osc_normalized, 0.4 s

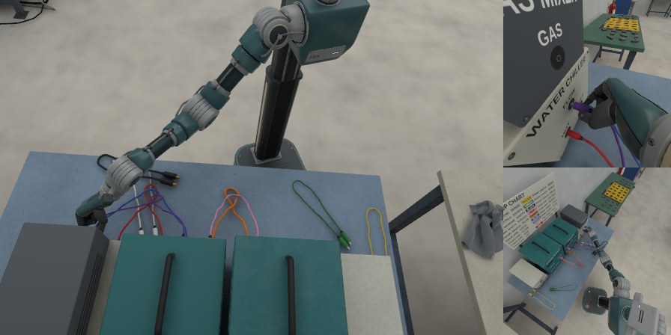R 417 -810 141, 55 -17 -81, -30 -95 0, 3, tips 18 35 124, 15 61 125, 7 46 63, -10 43 56, -22 42 51. Base. Camera 819 -538 1108, -44 22 -87, 31 95 8

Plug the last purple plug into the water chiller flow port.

[0.036, -0.008, -0.008, 0.000, 0.000, 0.000, 1.00, -0.008, -0.003, 0.005, 0.000, -0.006, -0.006, 0.000, 0.000, 0.000, 0.000, 0.000, 0.000, 0.000, 0.000, 0.000, 0.000, 0.001, -0.001]
